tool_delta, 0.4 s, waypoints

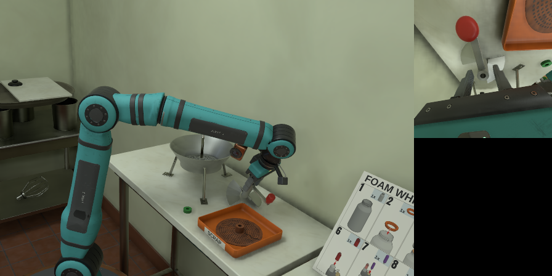R 200 648 1221, -27 89 37, -70 9 -71, 44. Camera 725, 3 37 93, 100 -7 0

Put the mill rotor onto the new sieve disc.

R499500500500500500469
